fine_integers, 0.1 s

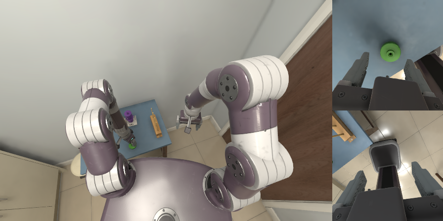R 341 -79 291, 0 0 -100, 0 -100 0, 94. L 309 280 70, 0 0 -100, -45 -89 0, 73. Base. Camera 12 7 918, 56 5 -83, 9 -100 0
34059,-7915,29073,31404,1,-11,9400,30888,27995,7046,-30548,7257,18,7319,0,0,0

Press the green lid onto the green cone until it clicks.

34120,-7903,29036,31392,1,-44,9400,30234,27442,5864,-30558,7283,1,7319,10,-6,-1
